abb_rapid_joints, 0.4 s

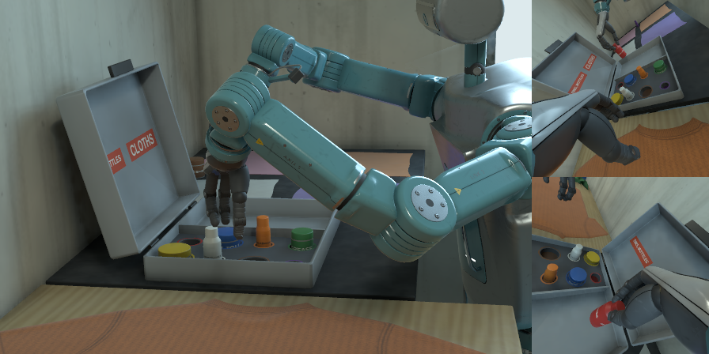R joints 120 35 -78 100 80 -78 40, 598 -93 170, -1 0 -100, 89 45 -1, 14, tips 14 31 125, 21 60 126, 4 62 125. L joints 94 45 -34 73 92 -104 -43, 604 316 154, 0 1 -100, -34 94 1, 60, tips 15 -9 124, 21 -83 126, 4 -84 126. Torso joints 127. Base. Camera 571 1521 540, -2 -97 -25, -100 3 -3
T_ROB_R: MoveAbsJ [120.1,34.9,-78.5,99.8,80.1,-77.6,40.1], vmax, fine, tool0;
T_ROB_R: g_MoveTo 14.4;
T_ROB_R: Set_thumb [14.5,31.2,124.9];
T_ROB_R: Set_index [21.4,59.6,126.3];
T_ROB_R: Set_middle [3.7,61.7,125.3];
T_ROB_L: MoveAbsJ [93.6,44.7,-33.8,72.6,92.0,-104.5,-43.3], vmax, fine, tool0;
T_ROB_L: g_MoveTo 59.7;
T_ROB_L: Set_thumb [15.3,-9.1,124.4];
T_ROB_L: Set_index [20.7,-83.5,125.9];
T_ROB_L: Set_middle [4.1,-84.1,125.6];
Set_torso [126.7];
Set_base [0.0,0.0,0.0];

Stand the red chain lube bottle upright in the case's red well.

T_ROB_R: MoveAbsJ [120.2,19.4,-80.2,79.0,79.7,-73.7,32.2], vmax, fine, tool0;
T_ROB_R: g_MoveTo 0.4;
T_ROB_R: Set_thumb [16.6,45.1,120.9];
T_ROB_R: Set_index [20.4,47.9,122.2];
T_ROB_R: Set_middle [4.1,59.2,124.0];
T_ROB_L: MoveAbsJ [93.6,44.7,-33.7,72.6,92.0,-104.5,-43.3], vmax, fine, tool0;
T_ROB_L: g_MoveTo 59.9;
T_ROB_L: Set_thumb [15.1,-9.0,124.4];
T_ROB_L: Set_index [20.6,-83.7,125.9];
T_ROB_L: Set_middle [4.1,-83.9,125.7];
Set_base [-0.1,0.0,0.0];
